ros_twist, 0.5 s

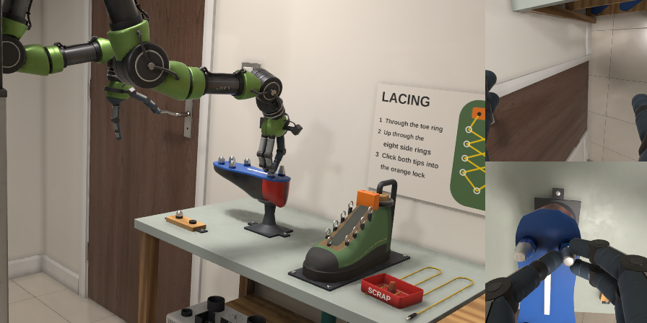R 615 -144 970, 0 0 -100, -89 -45 0, 6, tips 0 -12 145, 12 11 146, -12 11 146. L 362 264 1036, 53 8 -85, -84 -13 -53, 126, tips 0 75 145, 12 -74 147, -12 -74 147. Base. Camera -214 -1496 1287, 47 86 -19, 88 -47 6

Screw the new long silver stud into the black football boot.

right_twist: {linear: {x: -0.002, y: -0.002, z: 0.000}, angular: {x: 0.00, y: 0.01, z: 0.60}}
right_gripper: {position: 0.015}
right_thumb: {thumb_x: 0.000, thumb_y: -0.022, thumb_z: 0.005}
right_index: {index_x: 0.000, index_y: 0.014, index_z: 0.001}
right_middle: {middle_x: 0.000, middle_y: 0.012, middle_z: 0.001}
left_twist: {linear: {x: 0.000, y: 0.000, z: 0.000}, angular: {x: 0.00, y: 0.00, z: 0.00}}
left_gripper: {position: 0.126}
left_thumb: {thumb_x: 0.000, thumb_y: 0.000, thumb_z: 0.000}
left_index: {index_x: 0.000, index_y: 0.000, index_z: 0.000}
left_middle: {middle_x: 0.000, middle_y: 0.000, middle_z: 0.000}
cmd_vel: {linear: {x: 0.000, y: 0.000}, angular: {z: 0.000}}
